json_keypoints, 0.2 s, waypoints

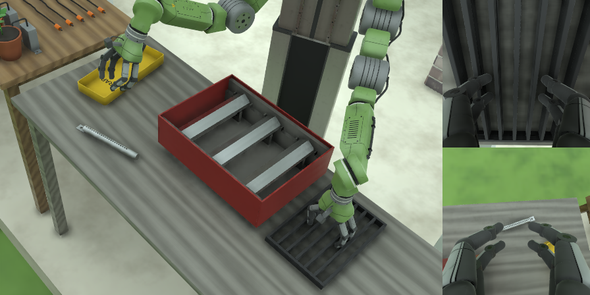R 448 -468 232, 39 -29 -87, -47 -88 8, 41, tips 18 -29 147, 18 28 146, -18 29 146, -18 -28 146. L 527 254 26, 0 0 -100, -41 -91 0, 84, tips 18 50 146, 18 -50 147, -18 -50 147, -18 49 146. Base. Camera 1490 209 1263, -66 -20 -73, -37 92 8
{"right": {"points": [400.9, -433.1, 336.4, 462.2, -441.2, 229.1, 433.2, -494.9, 234.0], "thumb": [18.4, -28.7, 146.6], "index": [18.4, 28.5, 146.3], "middle": [-18.4, 28.5, 146.3], "ring": [-18.4, -28.5, 146.3]}, "left": {"points": [527.5, 254.1, 146.2, 506.0, 206.5, 26.4, 548.1, 301.1, 26.0], "thumb": [18.5, 49.7, 146.2], "index": [18.4, -49.8, 146.7], "middle": [-18.4, -49.8, 146.7], "ring": [-18.4, 49.2, 146.3]}, "base": [0.0, 0.0, 0.000]}

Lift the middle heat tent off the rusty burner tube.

{"right": {"points": [401.0, -433.1, 336.5, 462.4, -441.0, 229.2, 433.2, -495.0, 234.1], "index": [18.4, 29.2, 146.1], "middle": [-18.4, 29.2, 146.1], "ring": [-18.4, -29.2, 146.1]}, "left": {"points": [526.0, 252.7, 164.5, 506.2, 207.7, 44.4, 546.4, 298.1, 44.6], "thumb": [18.4, 45.7, 146.2], "index": [18.4, -46.8, 146.7], "middle": [-18.4, -46.8, 146.7], "ring": [-18.4, 46.2, 146.3]}}
